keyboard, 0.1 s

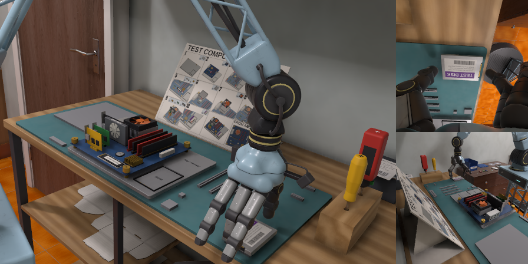R 144 464 644, 0 100 0, -65 0 -76, 111, tips 0 -68 176, 30 125 157, 0 67 178, -30 125 156. Base. Camera 514, 3 39 92, 100 -8 0

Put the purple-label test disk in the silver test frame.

> f4
